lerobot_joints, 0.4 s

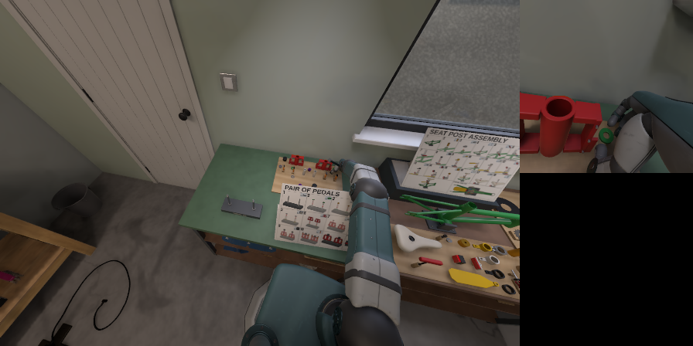R joints -3 84 46 9 28, 832 73 8, 11 29 -95, 95 -32 2, 20, tips 17 22 106, 17 72 107, 6 43 74. Torso joints 713. Base. Head 25 52. Camera 8 205 858, 56 26 -79, 42 -91 0
{"j1.pos": -3.3, "j2.pos": 83.6, "j3.pos": 46.2, "j4.pos": 8.8, "j5.pos": 27.8, "grip.pos": 21, "thumb_x.pos": 16.9, "thumb_y.pos": 22.4, "thumb_z.pos": 106.2, "index_x.pos": 16.7, "index_y.pos": 71.5, "index_z.pos": 107.4, "middle_x.pos": 6.2, "middle_y.pos": 43.3, "middle_z.pos": 74.2, "t1.pos": 713.0, "forward.pos": 0.0, "left.pos": 0.0, "turn_left.pos": 0.0, "pan.pos": 25.0, "tilt.pos": 52.0}

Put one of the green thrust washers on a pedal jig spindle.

{"j1.pos": -3.3, "j2.pos": 84.1, "j3.pos": 45.6, "j4.pos": 8.9, "j5.pos": 27.8, "grip.pos": 20, "thumb_x.pos": 16.8, "thumb_y.pos": 22.3, "thumb_z.pos": 106.2, "index_x.pos": 16.7, "index_y.pos": 71.7, "index_z.pos": 107.4, "middle_x.pos": 6.4, "middle_y.pos": 43.4, "middle_z.pos": 74.9, "t1.pos": 713.0, "forward.pos": 0.0, "left.pos": 0.0, "turn_left.pos": 0.0, "pan.pos": 24.9, "tilt.pos": 52.0}
